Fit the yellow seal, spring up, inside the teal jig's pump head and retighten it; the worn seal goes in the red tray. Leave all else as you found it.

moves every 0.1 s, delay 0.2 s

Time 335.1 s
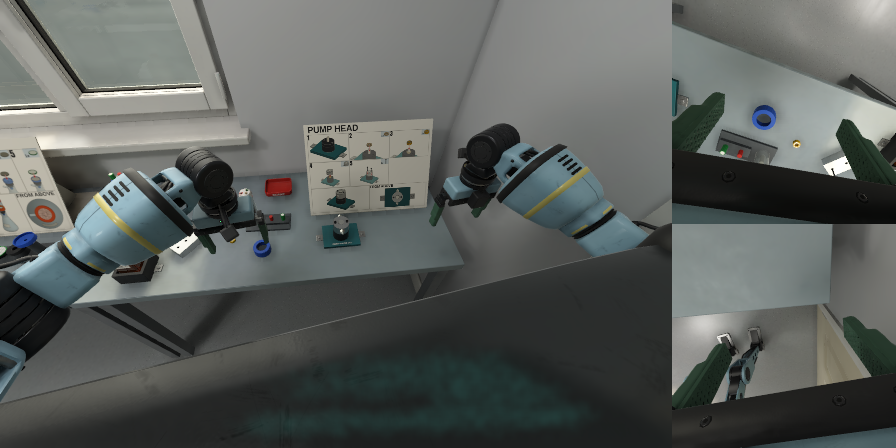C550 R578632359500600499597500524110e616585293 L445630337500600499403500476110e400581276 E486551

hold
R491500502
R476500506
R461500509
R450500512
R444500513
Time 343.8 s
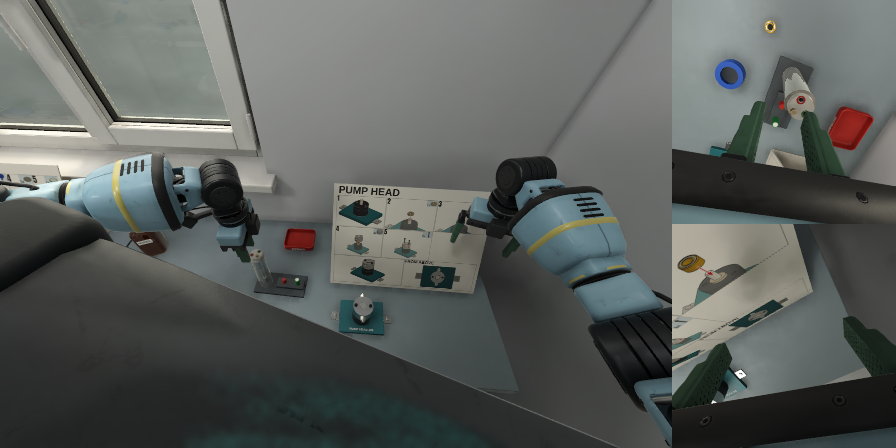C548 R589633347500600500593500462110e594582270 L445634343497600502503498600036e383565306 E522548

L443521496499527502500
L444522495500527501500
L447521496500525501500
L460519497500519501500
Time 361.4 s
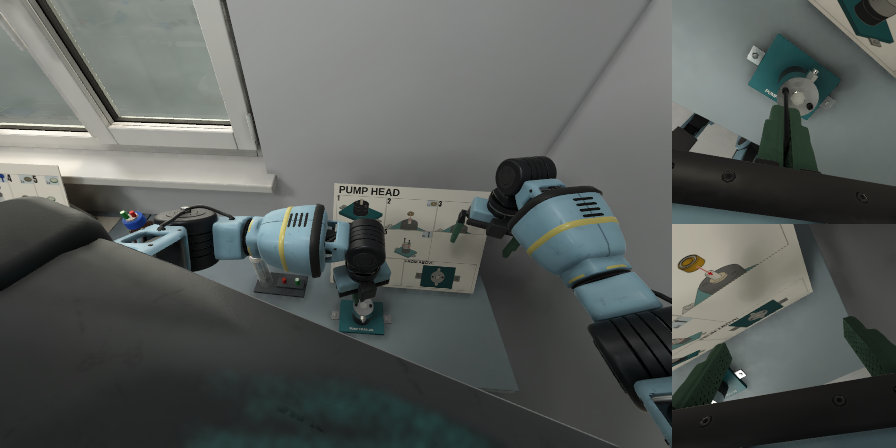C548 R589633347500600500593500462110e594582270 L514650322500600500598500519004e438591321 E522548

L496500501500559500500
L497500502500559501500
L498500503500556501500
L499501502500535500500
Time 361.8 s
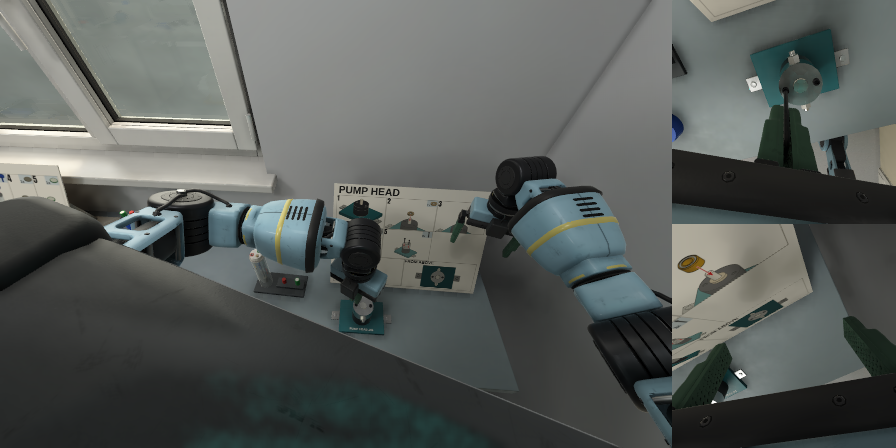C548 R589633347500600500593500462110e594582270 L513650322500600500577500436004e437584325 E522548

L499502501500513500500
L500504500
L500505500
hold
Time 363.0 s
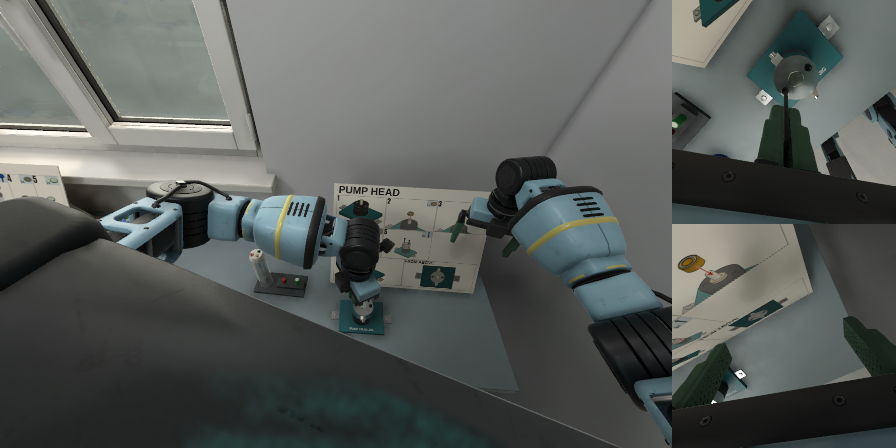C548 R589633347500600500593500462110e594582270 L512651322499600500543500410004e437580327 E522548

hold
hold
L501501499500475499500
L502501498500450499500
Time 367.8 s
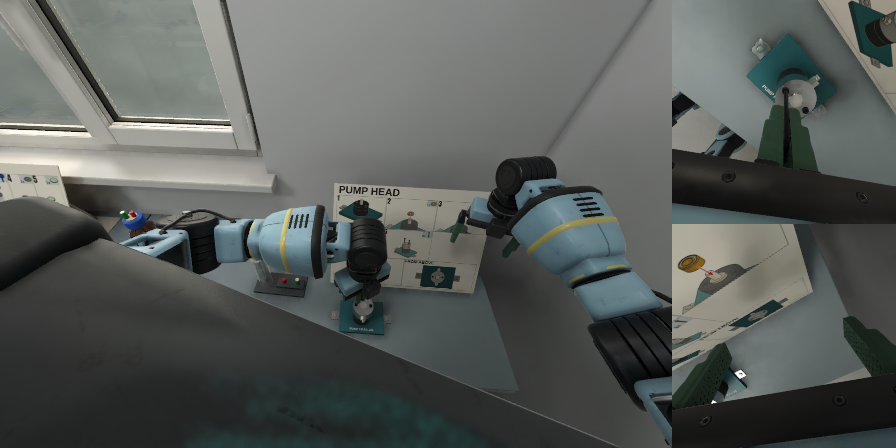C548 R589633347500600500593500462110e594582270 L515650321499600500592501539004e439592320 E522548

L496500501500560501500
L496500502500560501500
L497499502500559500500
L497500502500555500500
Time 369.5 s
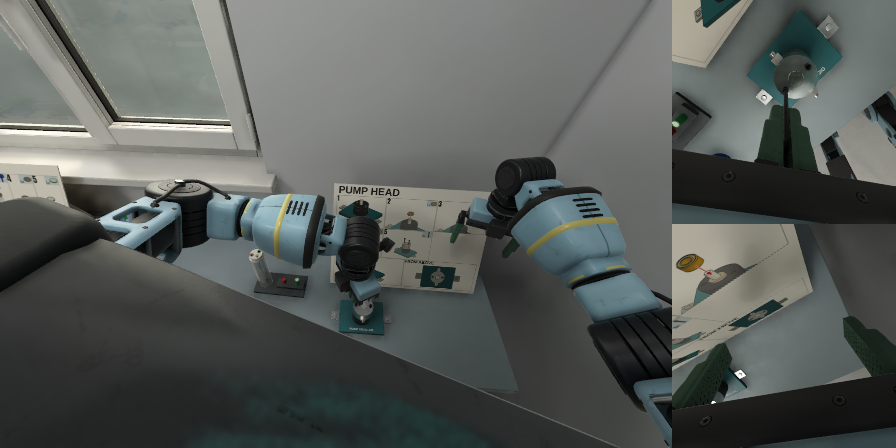C548 R589633347500600500593500462110e594582270 L512649322500600500543500410004e437580327 E522548

L500501500
hold
hold
hold
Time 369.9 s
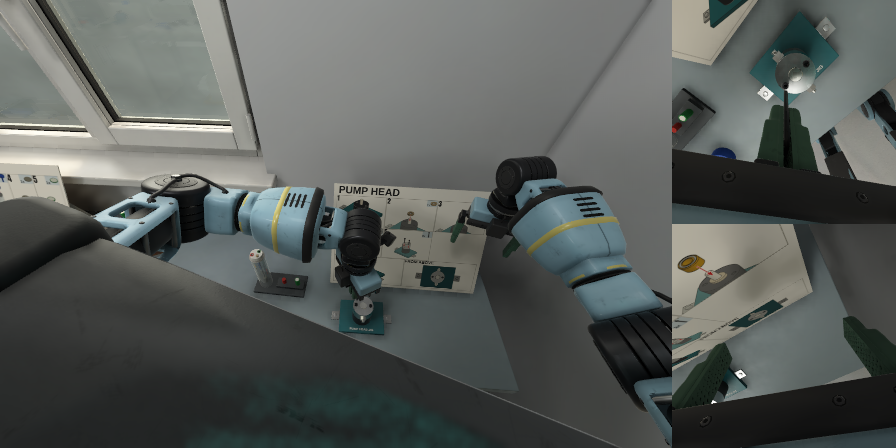C548 R589633347500600500593500462110e594582270 L512645323500600500543500410004e437578328 E522548

L500508500500498500500
L500515499500496500500
L500514499
L500508500
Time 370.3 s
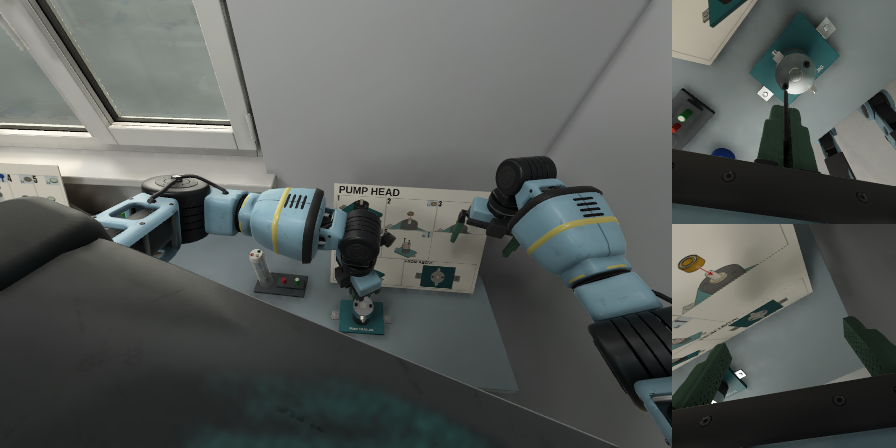C548 R589633347500600500593500462110e594582270 L512647323500600500544500410004e437579327 E522548

L500505500
L500505500
hold
hold
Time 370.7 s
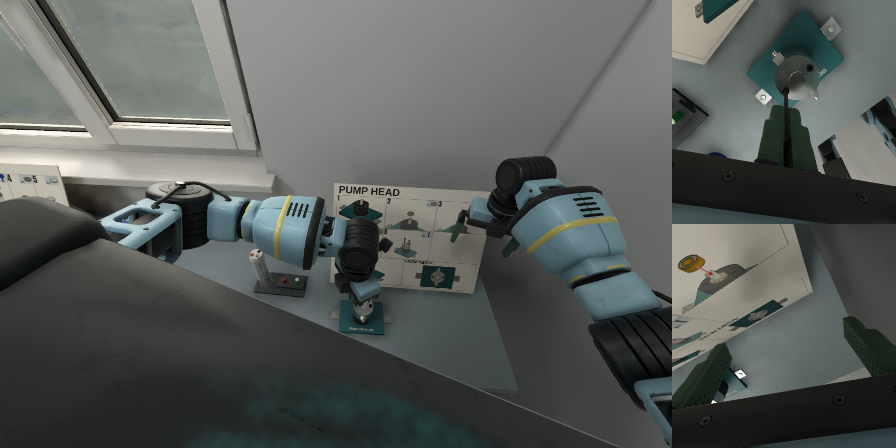C548 R589633347500600500593500462110e594582270 L512651322500600500546500411004e437581326 E522548

L501501498500475500500
L503501497500451500500
L504501497500441499500
L504501498500440499500
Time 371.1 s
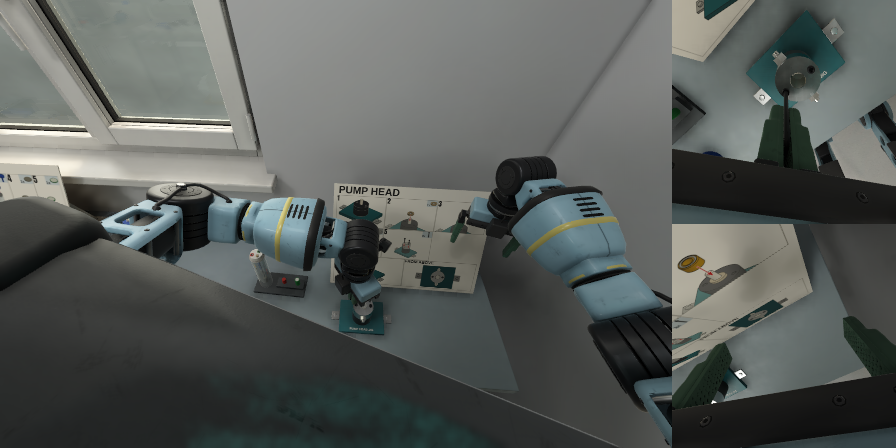C548 R589633347500600500593500462110e594582270 L512652322500600500558500419004e437582326 E522548

L504501499499440499500
L504501500499440499500
L504501501500440499500e503513492
L504501502500441499500
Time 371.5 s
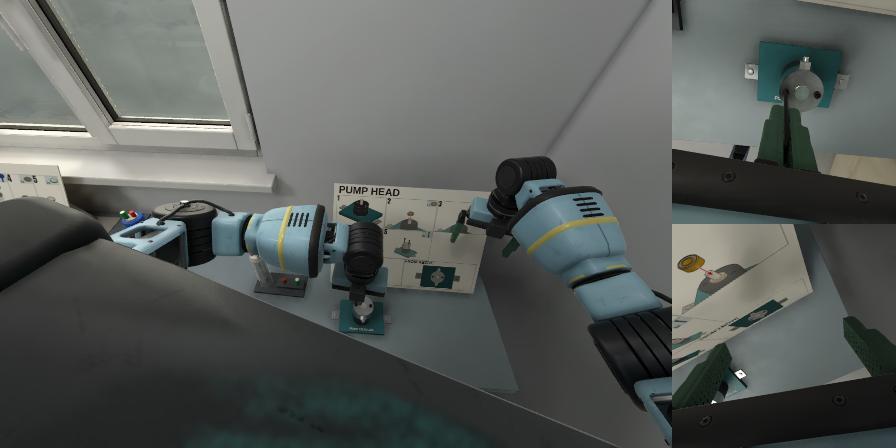C548 R589633347500600500593500462110e594582270 L514652321500600500600500504004e438591321 E522548

L503501503500441499500
L503501504500440500500
L502501504500440500500
L501501505500440499500
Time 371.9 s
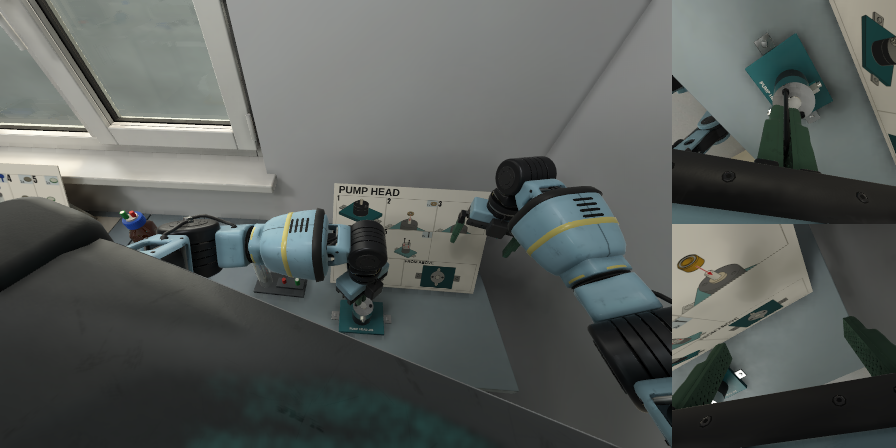C548 R589633347500600500593500462110e594582270 L516652322500600500569500572004e439595318 E522548

L499501505500441499500
L498501505500441499500
L497501504500440500500
L497501504500440500500
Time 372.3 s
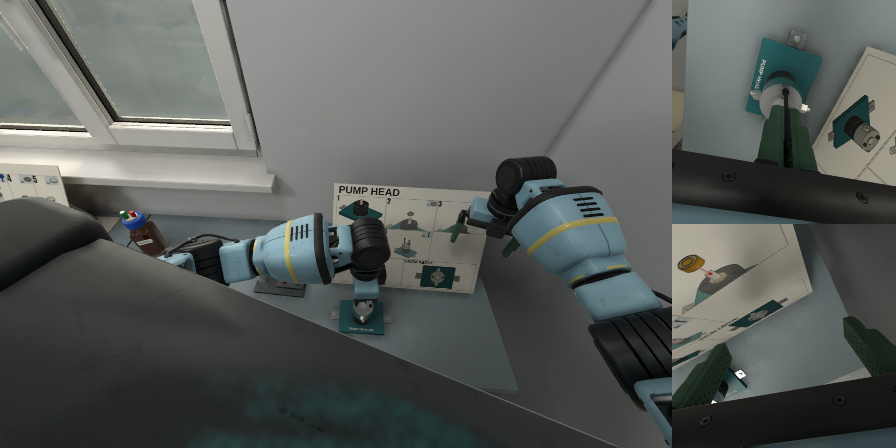C548 R589633347500600500593500462110e594582270 L516651324500600500487500599004e441602312 E522548

L496501503500441500500
L495501502500441500500e504515483
L495501501500440500500
L494501501500440500500
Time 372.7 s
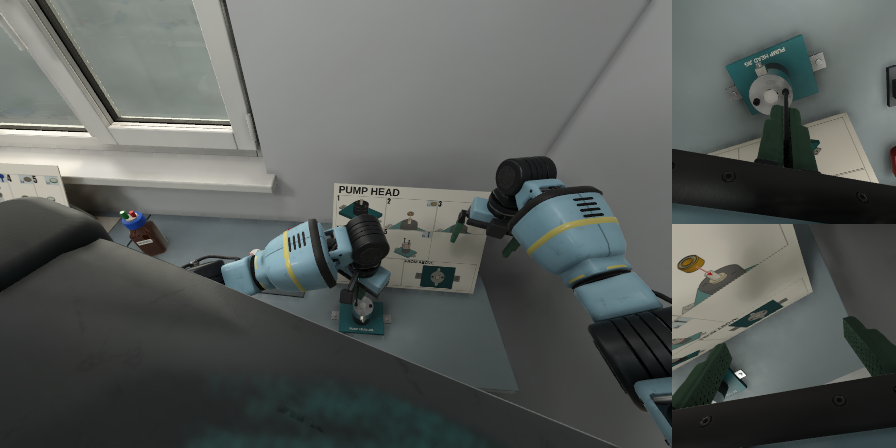C548 R589633347500600500593500462110e594582270 L515651325500600500415500553004e443610305 E522548

L495501499500441500500
L495501499500441500500
L495501498500440500500
L496500497500444500500e512511475
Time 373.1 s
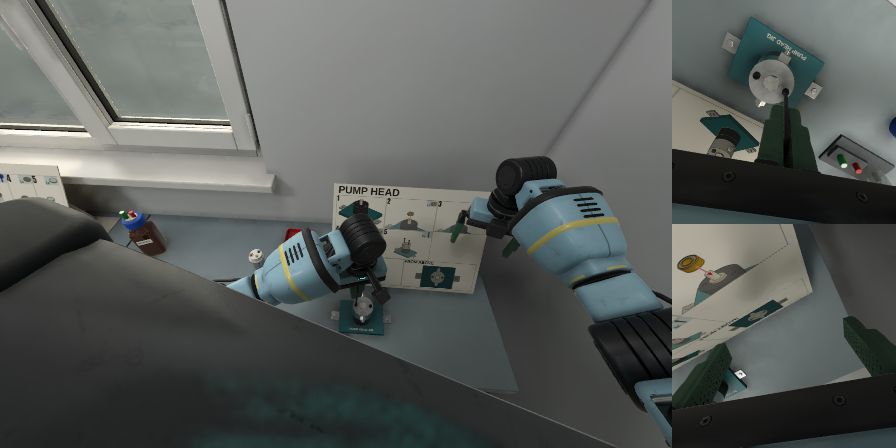C548 R589633347500600500593500462110e594582270 L513651325500600500405500468004e446616295 E522548

L497497498500467500500
L499494500500495500500
L501495502500526501500
L503497503500548501500
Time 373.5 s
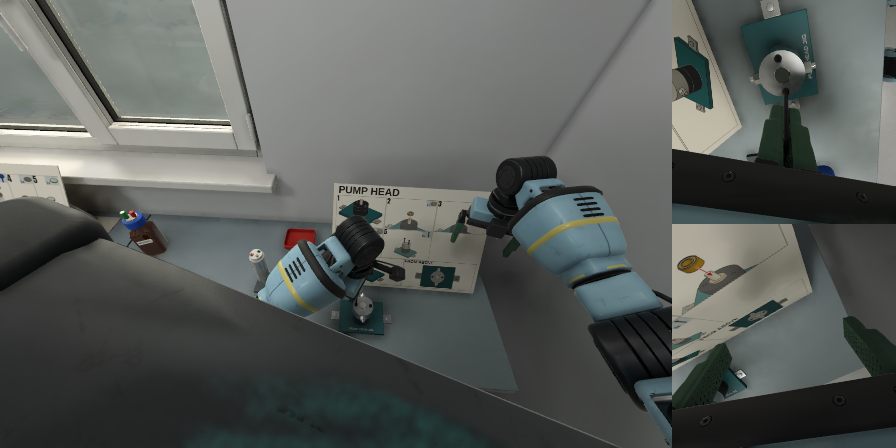C548 R589633347500600500593500462110e594582271 L512651325500600500451500413004e450621286 E522548

L504499503499558500500
L505500502499559500500e486484528
L504500500500559500500
L504500500500559500500
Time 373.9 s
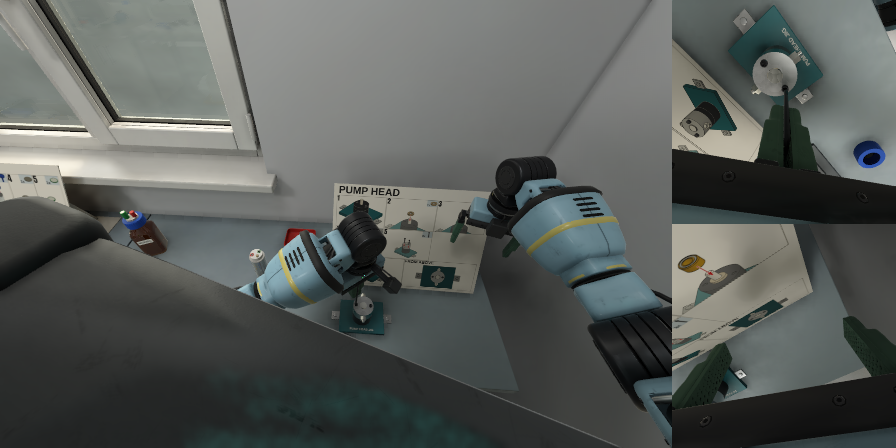C548 R589633347500600500593500462110e594582270 L513650326499600500411499455004e447617294 E522548

L505499499500560500500
L504500498500560500500
L504500497499559501500
L503500497500559501500
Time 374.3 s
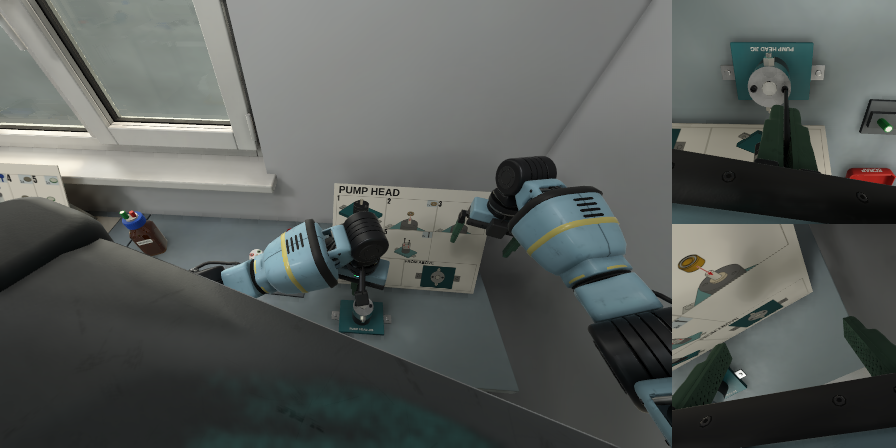C548 R589633347500600500593500462110e594582270 L515650325500600501408499540004e443610305 E522548

L502500496500559500500
L501500496500559500500
L501499496500560501500
L499499496500560501500
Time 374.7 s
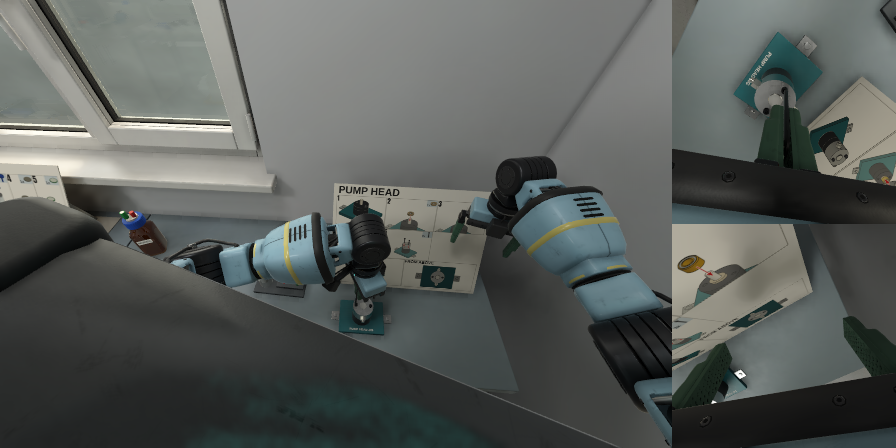C548 R589633347500600500593500462110e594582270 L516650324500600500473500596004e441603312 E522548

L498500496500559500500
L498500496500559500500
L497500497500559501500
L496500498500559501500
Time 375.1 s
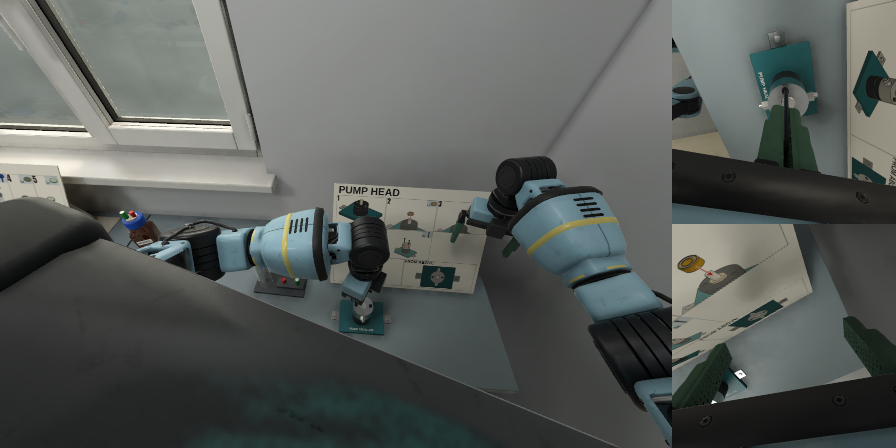C548 R589633347500600500593500462110e594582270 L516650322500600500558500582004e439596318 E522548

L496500499500560501500
L496500500500560500500
L496500501500559500500
L496500501500559501500
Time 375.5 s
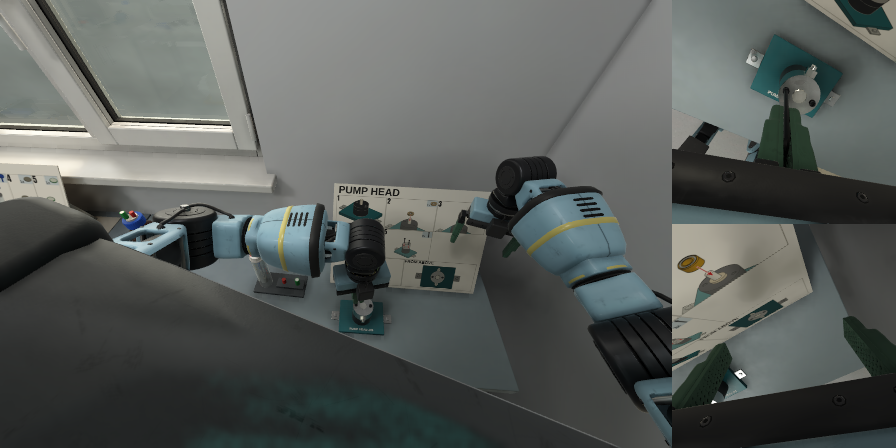C548 R589633347500600500593500462110e594582270 L514650321499600500600501507004e438589322 E522548

L496499502500559501500
L497500503500555501500
L498501502500535500500
L500503501500513500500
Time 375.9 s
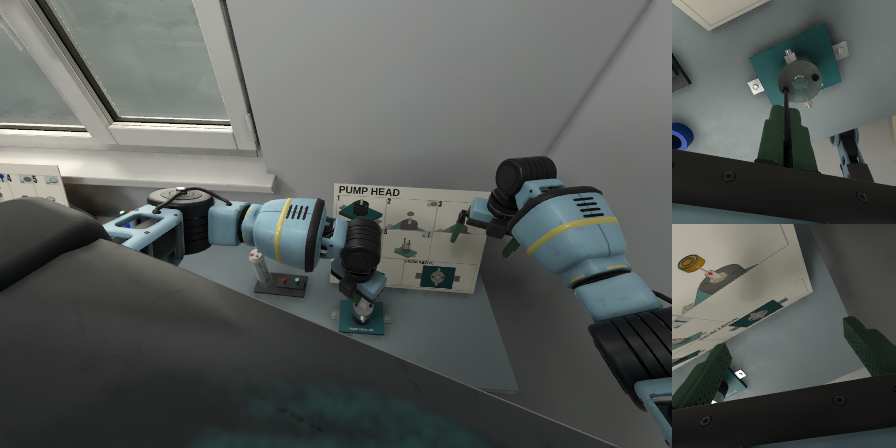C548 R589633347500600500593500462110e594582270 L512650322500600500569501428004e437582326 E522548

L500504501
L500505500
hold
hold
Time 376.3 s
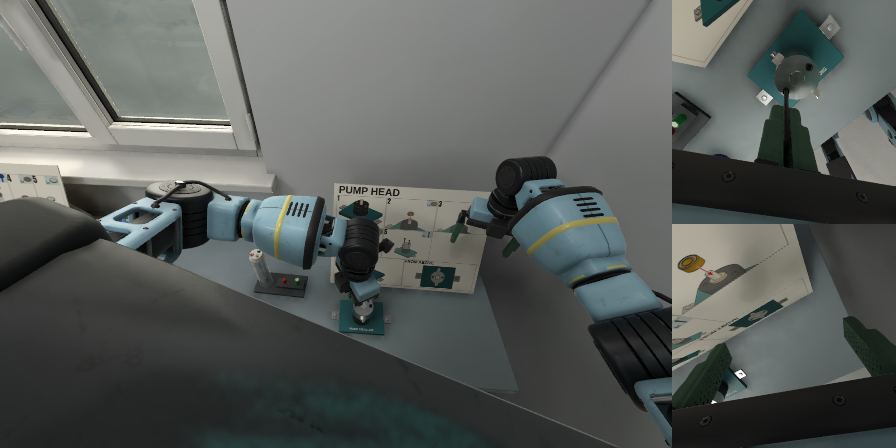C548 R589633347500600500593500462110e594582270 L512651323500600500543500410004e437581327 E522548

L500504500
hold
L500503500
L500496500
L500488500
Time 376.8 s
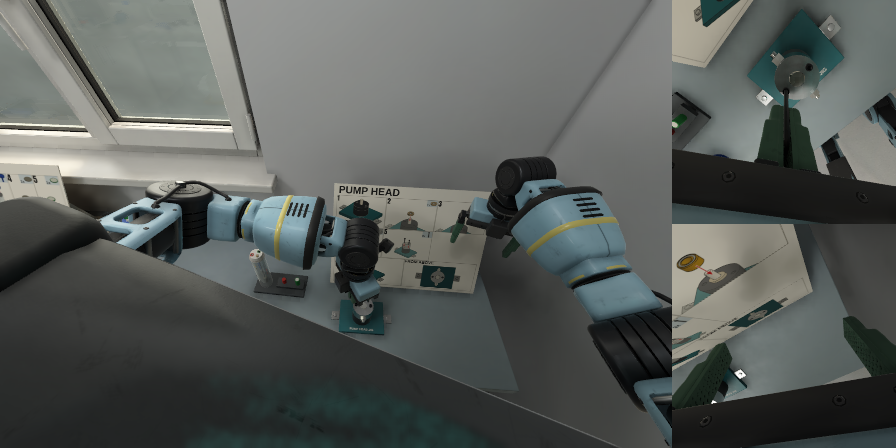C548 R589633347500600500593500462110e594582271 L512651323500600501543501410004e437581327 E522548

L500482500
L500485499
L500494500
L500501501
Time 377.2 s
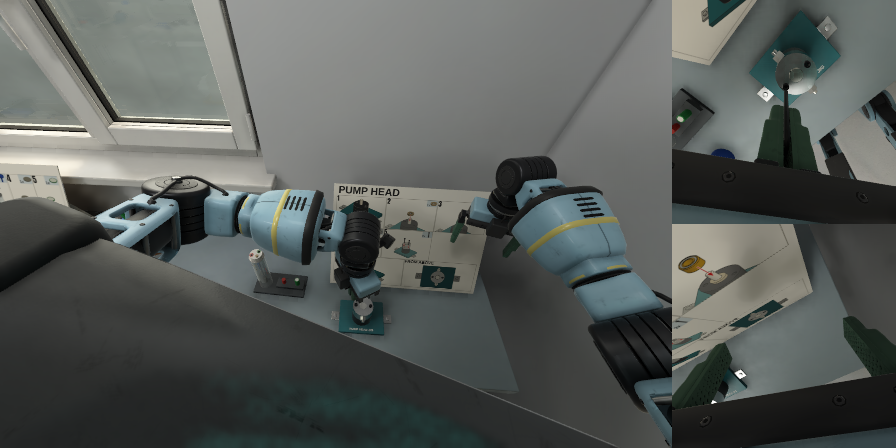C548 R589633347500600500593500462110e594582270 L512646322500600500543500410004e437579327 E522548

hold
hold
hold
L500508499500499500500
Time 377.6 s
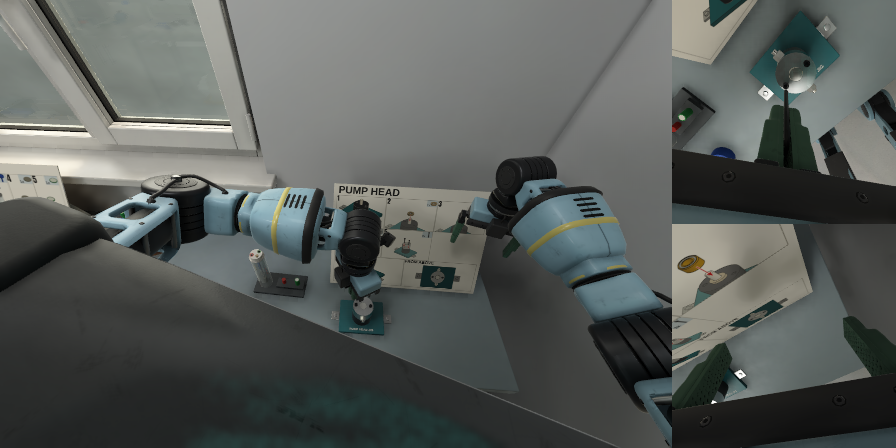C548 R589633347500600500593500462110e594582270 L512645322500600500544500410004e437578327 E522548

L499516499500498500500
L499514499
L500507500
L501505500
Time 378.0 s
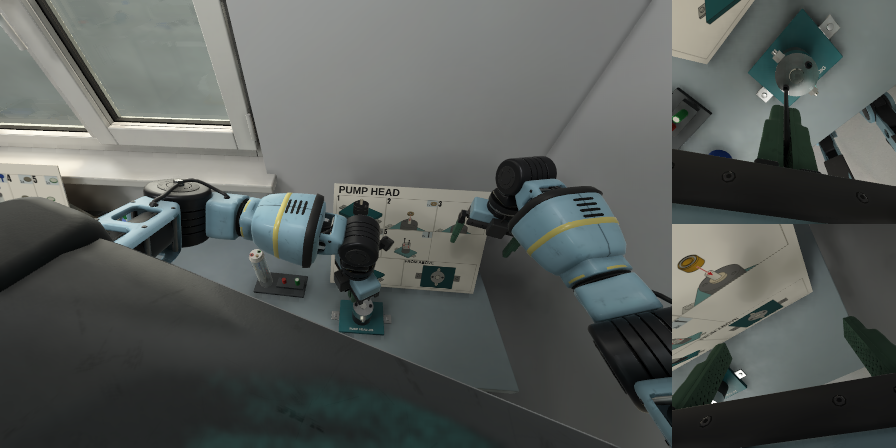C548 R589633347500600500593500462110e594582270 L512649322499600500545501411004e437580327 E522548

L500505500
L500503500
hold
L500501500
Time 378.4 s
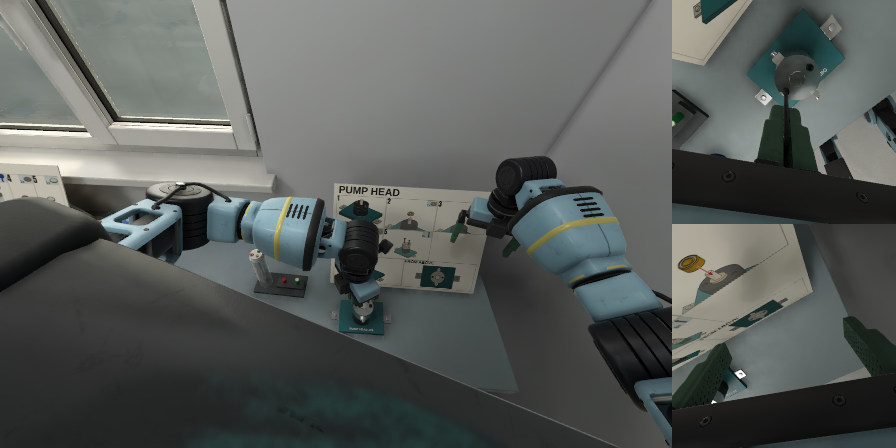C548 R589633347500600500593500462110e594582270 L512651322500600500545501411004e437581326 E522548

hold
L500501500500496500500
L501501498499475500500
L503501497499453499500
L504501497500443499500
L505501498500441499500
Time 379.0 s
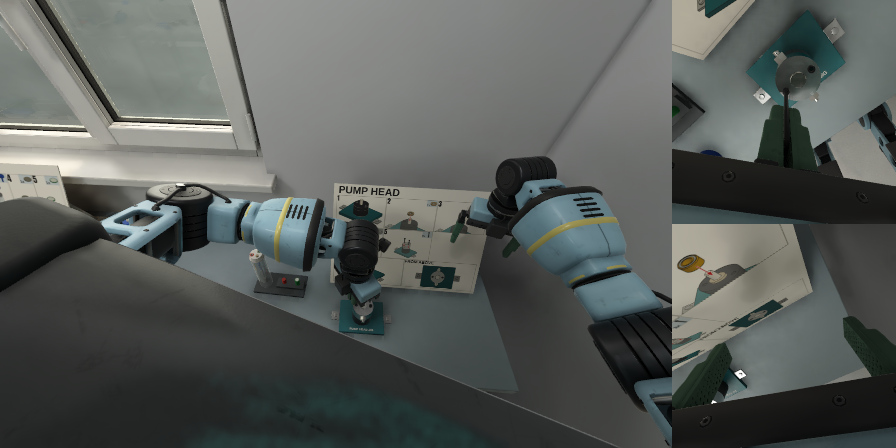C548 R589633347500600500593500462110e594582270 L512651322500600500558500419004e437582326 E522548

L505501499500440499500e503514492
L505501500500439499500e503513492
L505501501500439499500
L504501502499440499500
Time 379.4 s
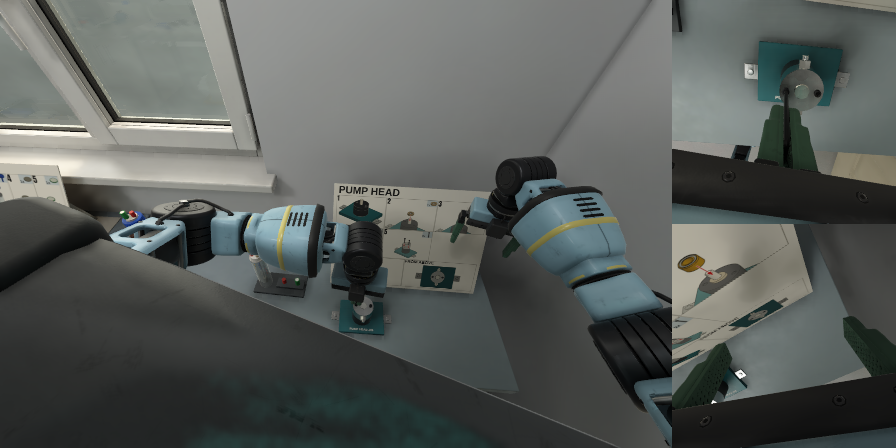C548 R589633347500600500593500462110e594582270 L514651321500600500600500491004e438589322 E522548

L504501503499440499500
L503501504500440500500
L502501504500440500500
L501501505500440499500
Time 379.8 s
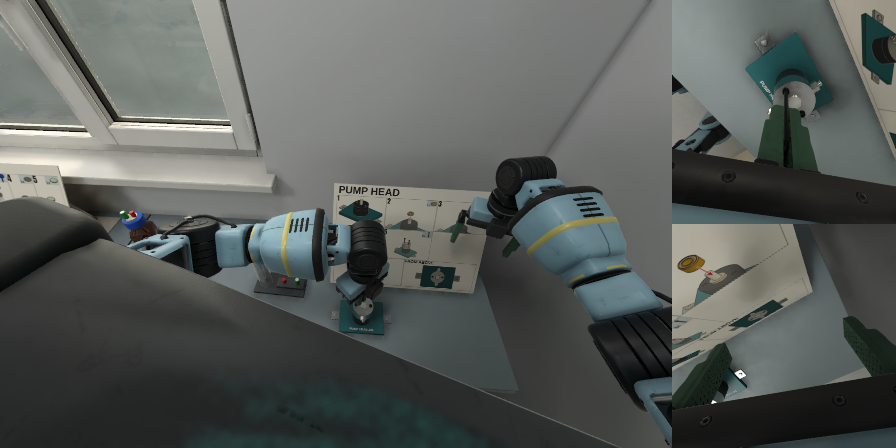C548 R589633347500600500593500462110e594582270 L516651322500600500561500579004e440597317 E522548

L499501505500440499500
L498501505500440499500
L497501505499440500500
L497501504499441500500
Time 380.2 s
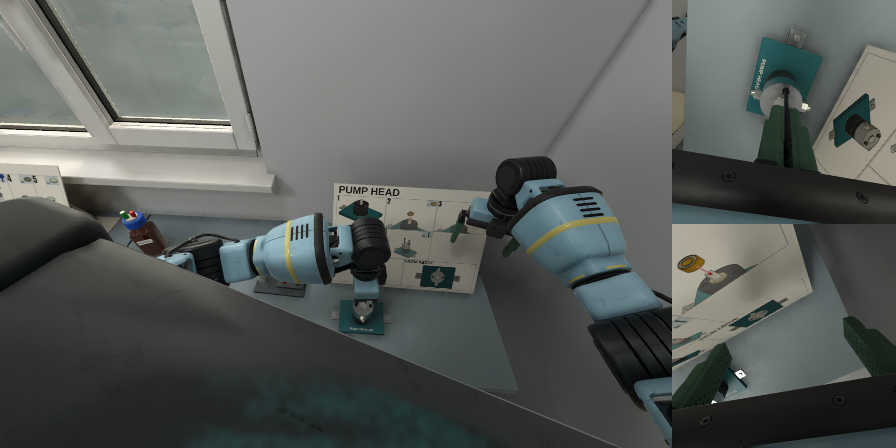C548 R589633347500600500593500462110e594582270 L516651324500600500488500599004e441602312 E522548

L496501503500441500500e504515484
L495501502500440500500e504515483
L494501501500440500500
L494501500500441500500
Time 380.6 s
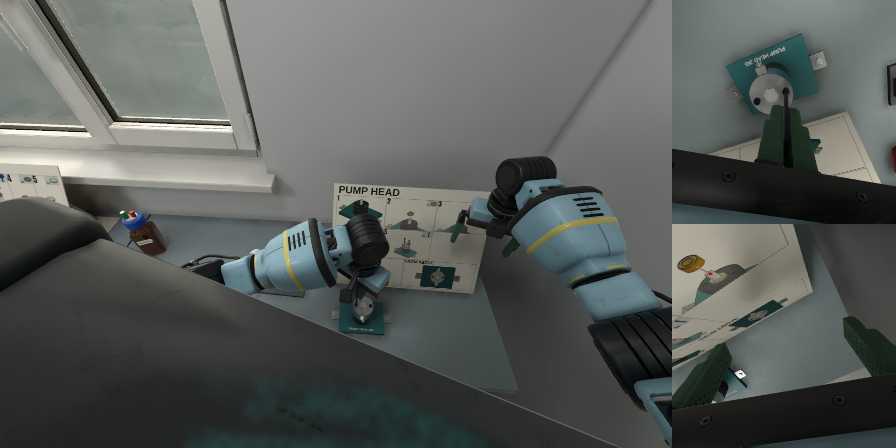C548 R589633347500600500593500462110e594582270 L515651325500600500416500554004e442609305 E522548

L494501499499441500500
L495501498499440500500
L495501497500440500500
L496500497500445500500e513512476
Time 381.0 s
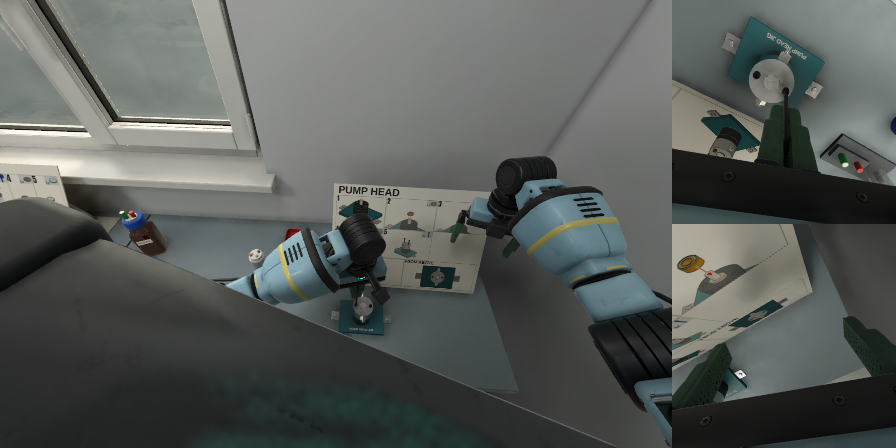C548 R589633347500600500593500462110e594582270 L513651325500600500409500458004e447618292 E522548

L497497498499467500500e508505488
L499494500499495501500
L501494502500525501500
L503498503500548500500
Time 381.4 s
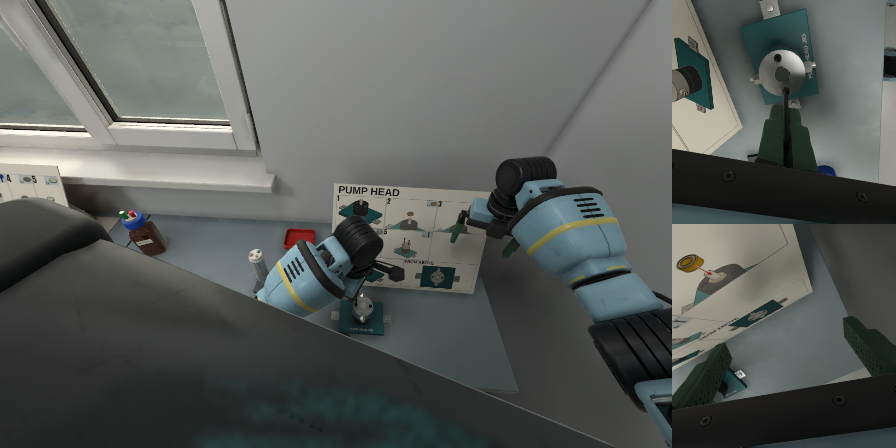C548 R589633347500600500593500462110e594582270 L512651324500600500450500413004e450621286 E522548

L504500502500558500500
L505499502500560500500e486483528
L505500501500559500500e488482527
L505500500500559500500
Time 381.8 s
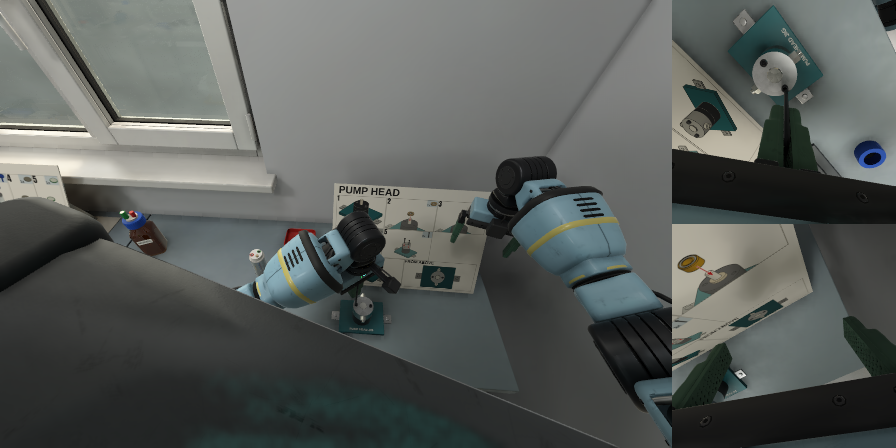C548 R589633347500600500593500462110e594582270 L513650325499600500406500465004e445615297 E522548

L504500499500559500500
L504499498500559501500
L504500497500560501500
L504500496500560501500
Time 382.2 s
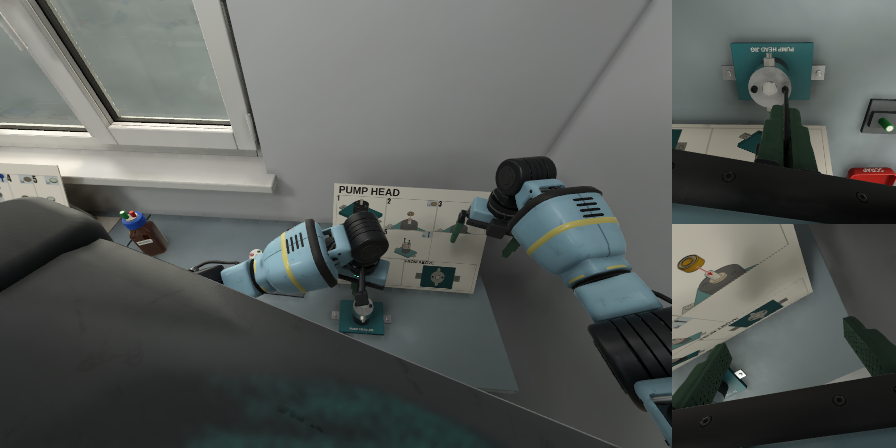C548 R589633347500600500593500462110e594582270 L515650325500600501409500541004e442609305 E522548

L503500496499559500500
L501500496499559500500
L500500495500559500500
L499499495500559500500
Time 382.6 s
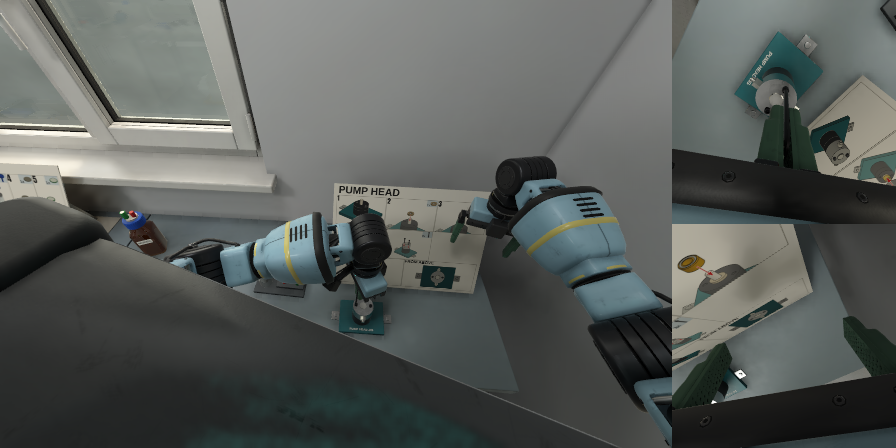C548 R589633347500600500593500462110e594582270 L516650324500600500474500597004e441602312 E522548

L498499496500560501500
L497500497500560501500
L496500497500559500500
L496500497500559500500
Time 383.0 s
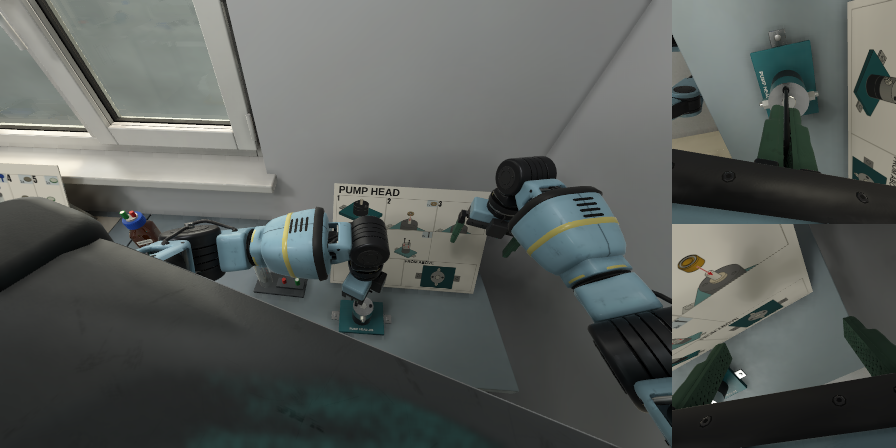C548 R589633347500600500593500462110e594582270 L516649322500600500558500581004e440596318 E522548

L496500499500559500500
L496500500500559500500
L496500501500559500500
L496500502500560501500
